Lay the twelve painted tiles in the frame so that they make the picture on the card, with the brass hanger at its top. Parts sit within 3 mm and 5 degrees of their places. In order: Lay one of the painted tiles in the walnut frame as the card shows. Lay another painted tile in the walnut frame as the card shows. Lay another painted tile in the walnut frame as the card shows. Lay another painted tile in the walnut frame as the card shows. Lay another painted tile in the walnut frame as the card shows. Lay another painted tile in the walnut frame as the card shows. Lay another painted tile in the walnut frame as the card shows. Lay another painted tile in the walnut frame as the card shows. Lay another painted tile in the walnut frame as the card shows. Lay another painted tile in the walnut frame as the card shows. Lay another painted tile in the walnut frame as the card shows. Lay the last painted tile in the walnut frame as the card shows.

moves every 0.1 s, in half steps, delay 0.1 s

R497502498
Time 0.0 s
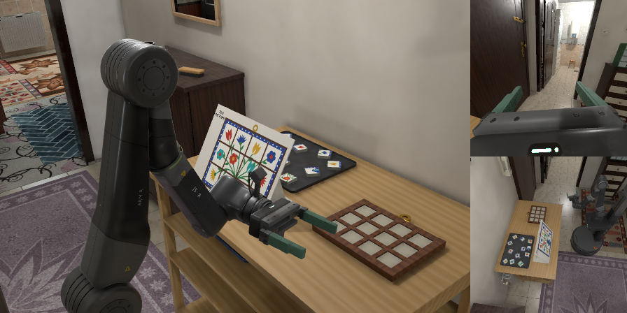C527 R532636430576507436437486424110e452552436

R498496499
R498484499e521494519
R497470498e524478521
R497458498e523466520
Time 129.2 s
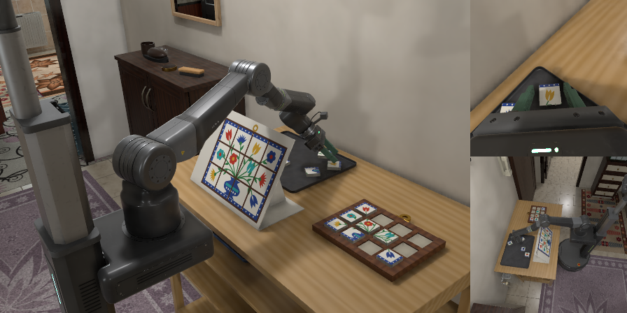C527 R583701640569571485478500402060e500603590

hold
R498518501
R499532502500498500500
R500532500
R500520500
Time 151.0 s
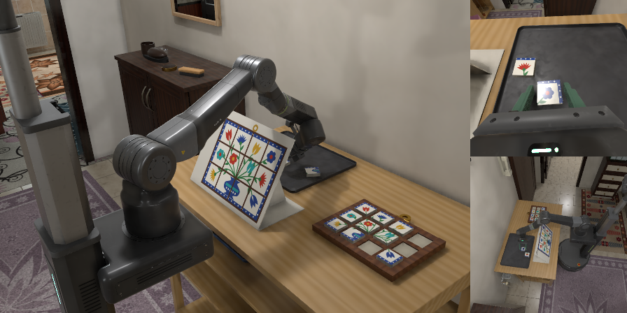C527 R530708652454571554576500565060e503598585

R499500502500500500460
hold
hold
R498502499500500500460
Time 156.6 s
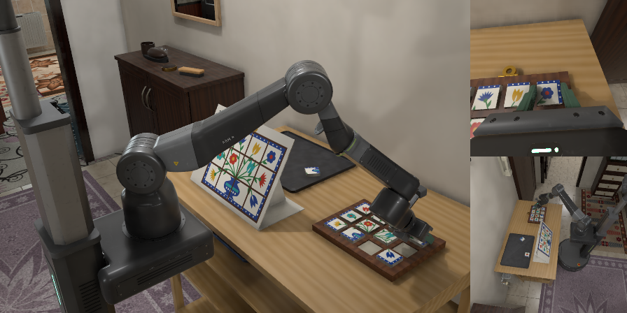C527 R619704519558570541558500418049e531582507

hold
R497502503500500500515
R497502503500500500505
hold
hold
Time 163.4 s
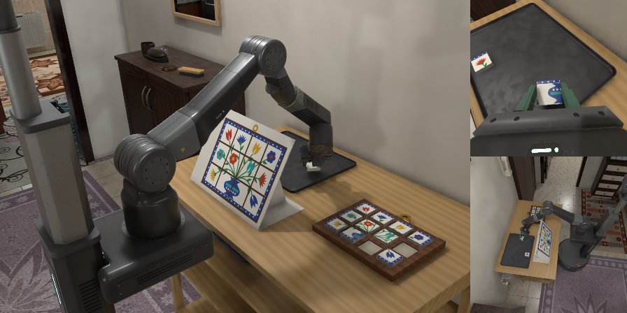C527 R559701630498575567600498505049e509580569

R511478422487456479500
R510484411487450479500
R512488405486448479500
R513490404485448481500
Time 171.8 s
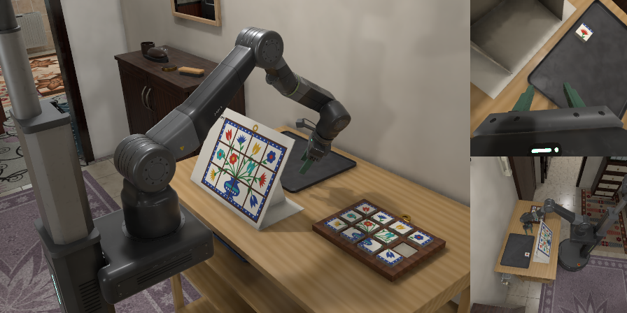C527 R545691611459587529525480595060e506574568

R424508611507540519500
R421510608506542521500
R418514605505544525500
R420518599503542526500
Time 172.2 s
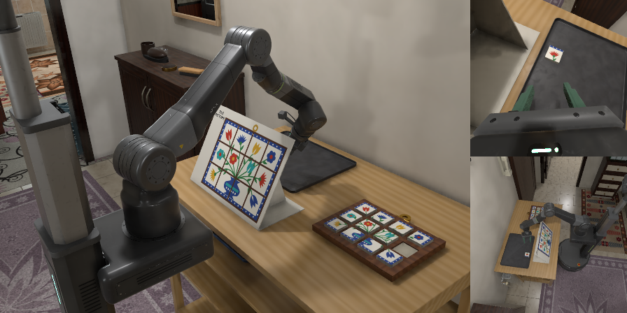C527 R526693637460579547558483580060e496576579

R426522586500538527500
R435526570499534525500
R451530550499526518500
R467530532498516512500
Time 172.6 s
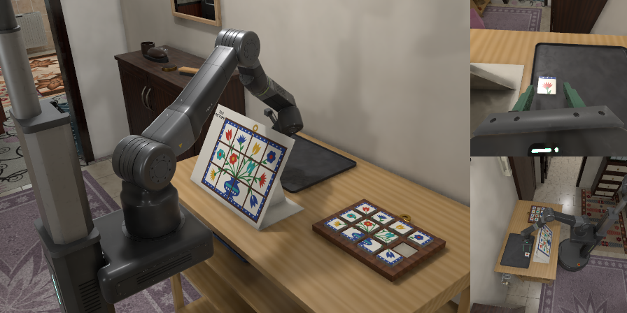C527 R513696653460572556578494563060e492579586

R483522516498508506500
R492516506
R498508501499502502500
hold
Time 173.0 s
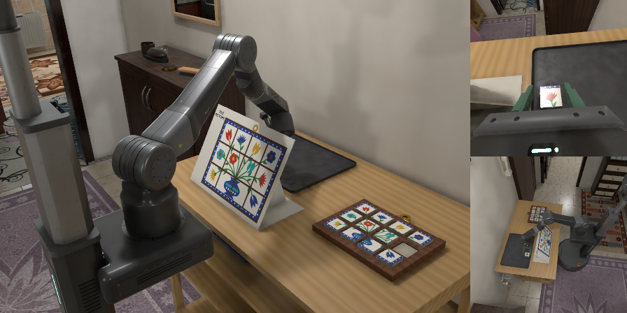C527 R508701657460571559582500557060e490583589

R499500502500500500500
hold
hold
hold
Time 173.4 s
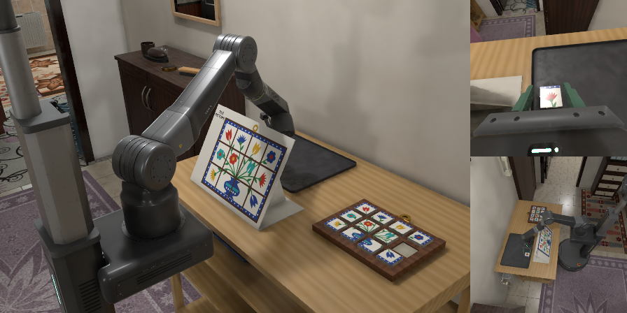C527 R508701657460570559583500556060e490583589

hold
hold
R500504500
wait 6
R502518501500500500497
R502534499
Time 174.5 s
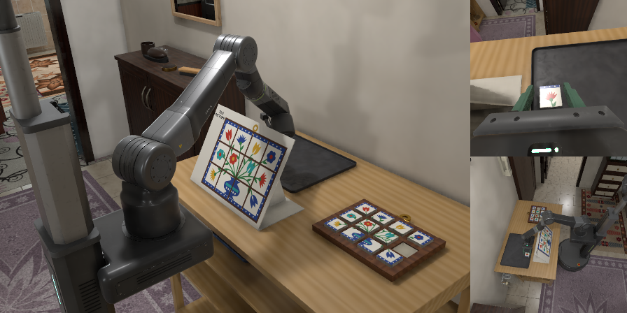C527 R508702657460570559583500556060e491584589

R502534499
R500522500
R498512499
R498510501
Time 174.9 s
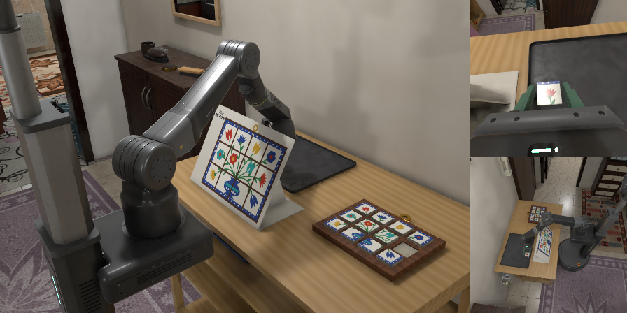C527 R509707657460570559583500556057e493588590

hold
hold
R500500500499500498460
R500502500499500498460
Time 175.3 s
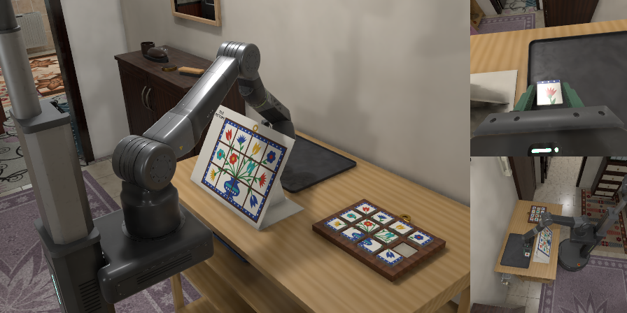C527 R509708657460570559583500556057e492588590

R498502501500500500460
hold
R498502501500500500490
R498502501500500500490
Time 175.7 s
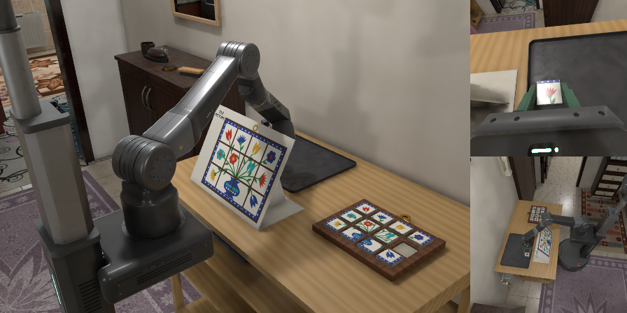C527 R509708657460571559583500556049e492588590

R498502501500500500490
hold
R500502500
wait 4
R498494501
R498486501
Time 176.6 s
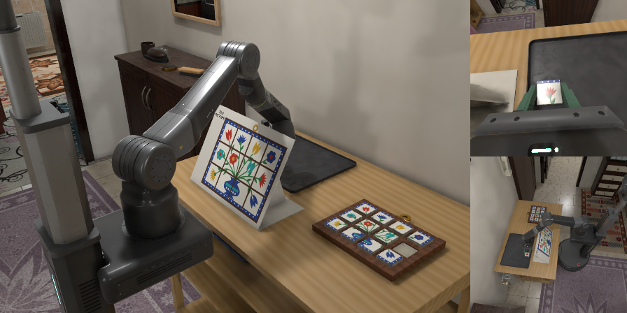C527 R509708656460571559583500556049e493588590

R498474501
R502468501
R527462502502510499500
R554460502505524497500
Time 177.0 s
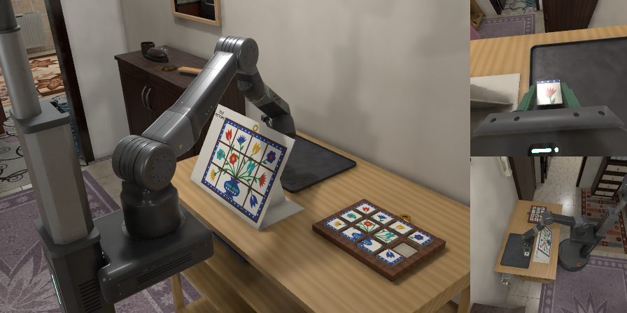C527 R511701657462570560584499554049e492583588

R582466498506538495500
R602474494506548495500
R620480484507554496500
R627484474507556498500
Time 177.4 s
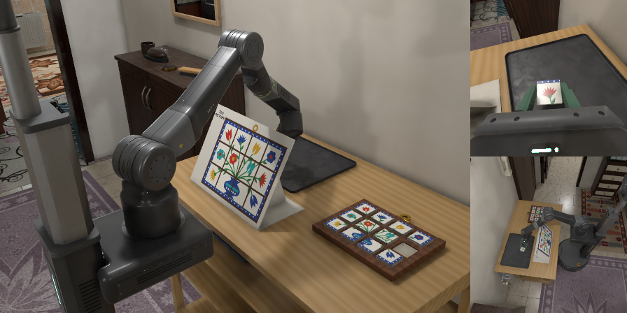C527 R533694655486568572597495523049e496578581

R626488463507558498500
R627488455507558498500
R624490444506558500500
R621492432504558499500
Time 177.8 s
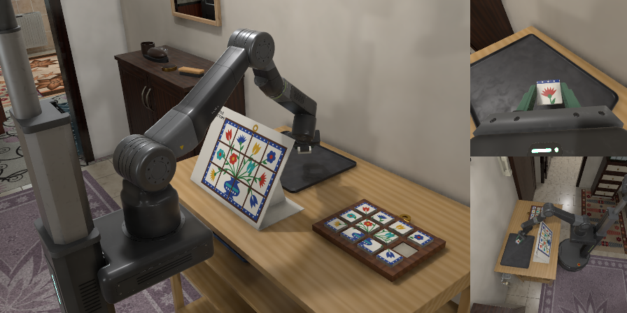C527 R560692646518564574598495481049e503577573

R615494424504558499500
R611494417506558502500
R605496409506558502500
R597496402504556501500
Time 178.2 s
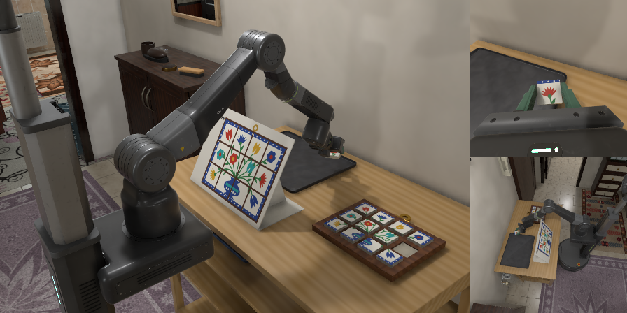C527 R582691631544562565584497446049e508576568

R588498395504556501500
R581500387504556501500
R568504379504556501500
R557504375503556503500
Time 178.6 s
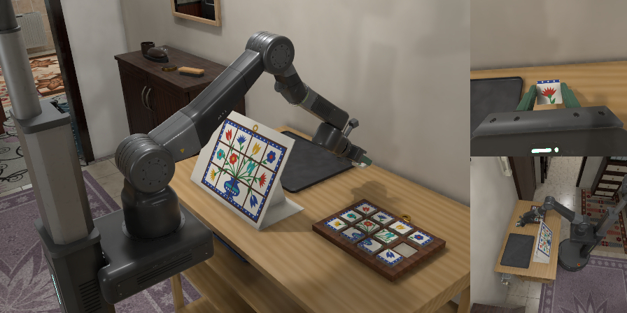C527 R602690608566561543555500416049e513576560

R547506372503556503500
R540506368503556503500
R533506364503556503500
R523508363503558505500
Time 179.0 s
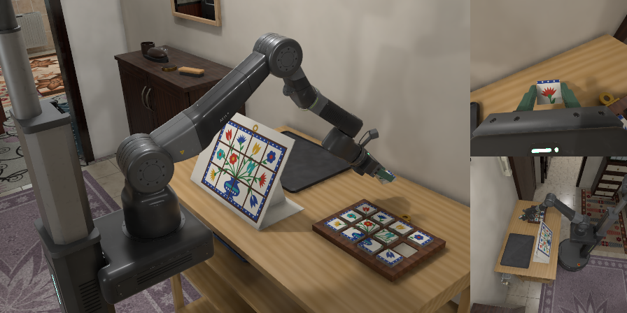C527 R615691576577563511511504401049e518576549

R513510362503558505500
R503510361501556504500
R492510362501556504500
R483510363500558506500
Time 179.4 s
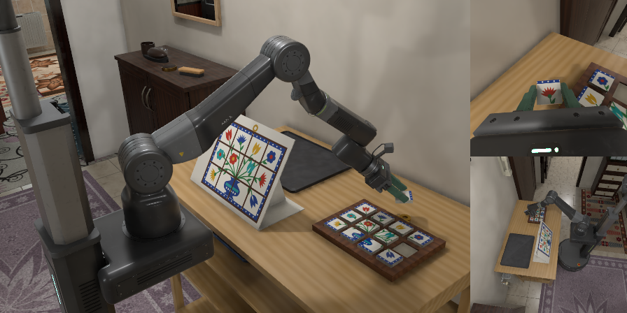C527 R618692550574565483474505404049e521575543

R472514366502558507500
R464516372502558507500
R460516385500554508500
R458518404500546508500
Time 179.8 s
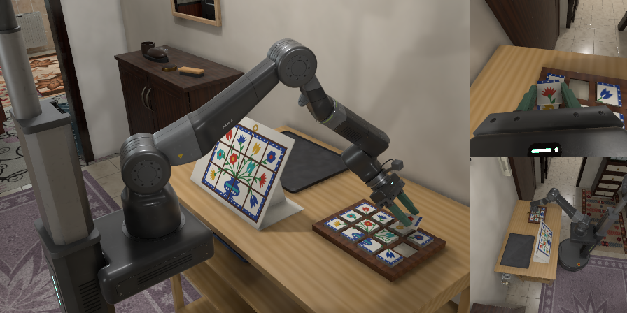C527 R613694521558569456436504423049e524576534

R461520428498536506500
R470520449499526504500
R482516471499516504500
R489512488499508504500
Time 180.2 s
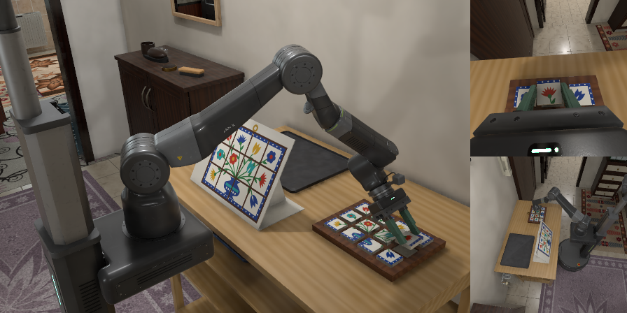C527 R606699506542570443419501442049e527579527

R494508498
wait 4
R496500501
hold
R494508505
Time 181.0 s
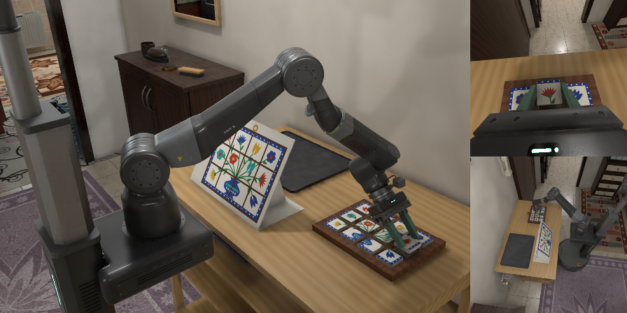C527 R606700506540571442418500443049e528579527

R493516508501500498500
R495520509
R496520505
R495516503
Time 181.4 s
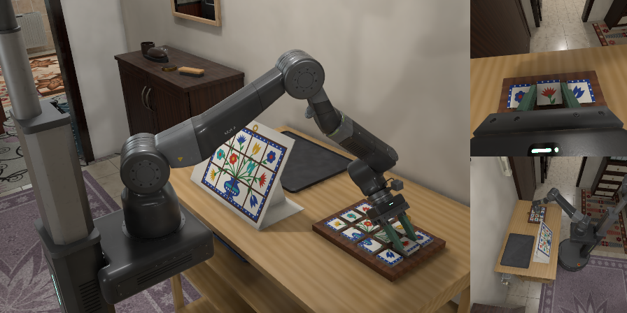C527 R606703507541570442418500443049e529582528

R496510501
R496506501
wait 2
R496504501500500500514
R496504501500500500505
hold
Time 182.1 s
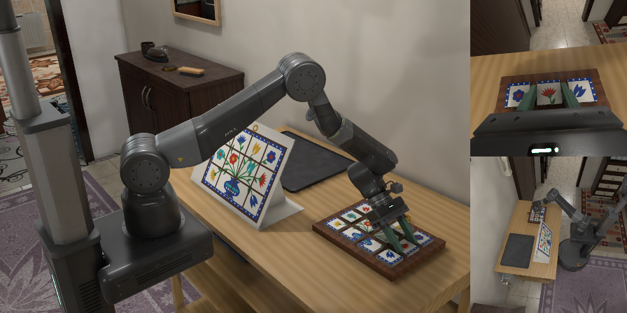C527 R606704507541570442418500442049e529583528

hold
R498500501
hold
R498496501
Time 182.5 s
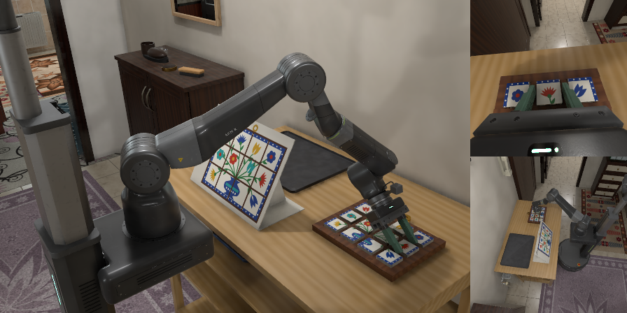C527 R606705507541570442418500442054e529583528

R496490501
R496480501
R496470501
R495458503
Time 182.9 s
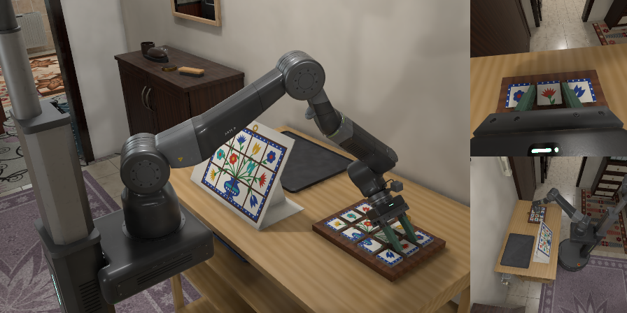C527 R606701507541570442418500442054e528580528

R493442504501502496500
R481428513502502494526
R463420524
R442422539501500498500
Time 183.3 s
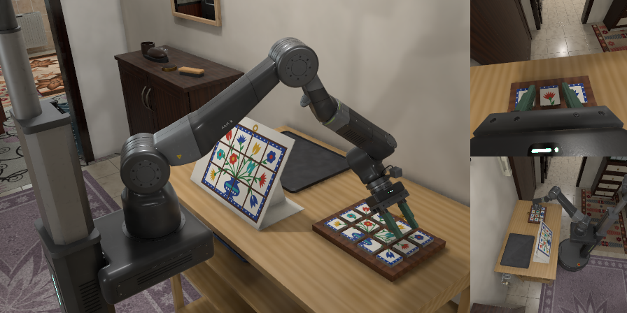C527 R604690508542570442418503443054e523572528

R424432550
R416450556499502502500
R419468555499502504500
R429482547498500506500
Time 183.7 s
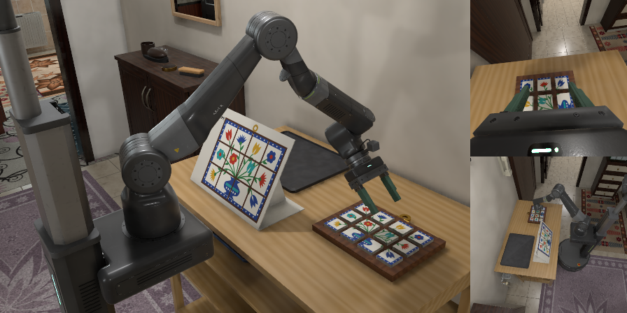C527 R590675517543570443418504443080e511557533

R445490538
R461496526
R476500516499500502500
R487502509
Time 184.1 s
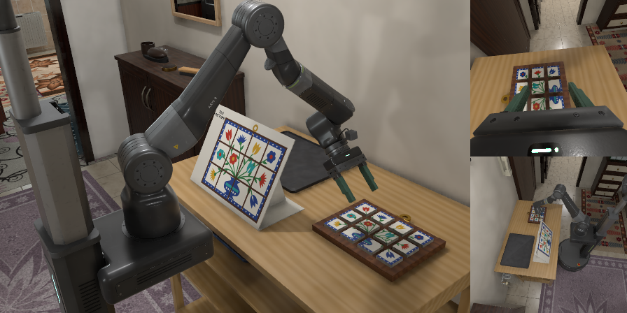C527 R578672525541570442418501443080e505552537

R493502504
hold
hold
hold
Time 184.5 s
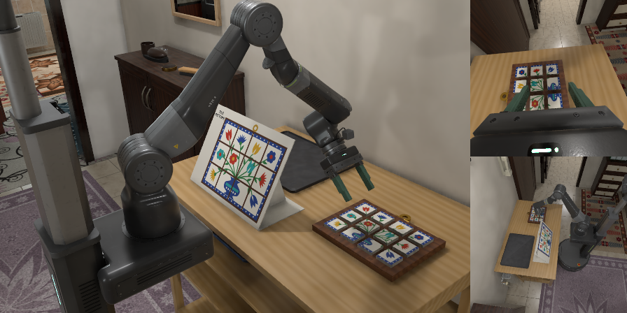C527 R576672526541570442418500443080e504552538

hold
hold
hold
hold
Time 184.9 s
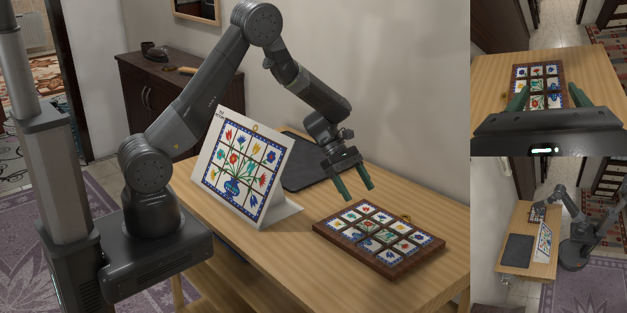C527 R576672526541570442418500443080e504552538

hold
hold
hold
hold
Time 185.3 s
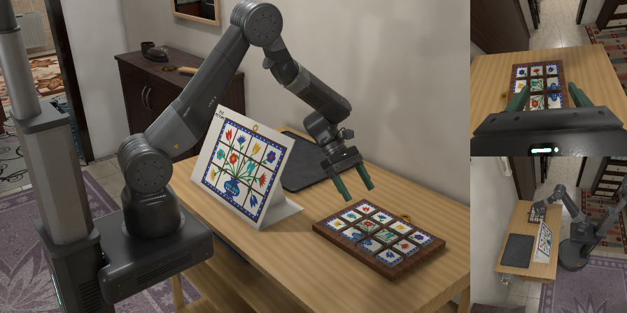C527 R576672526541570442418500443080e504552538

done
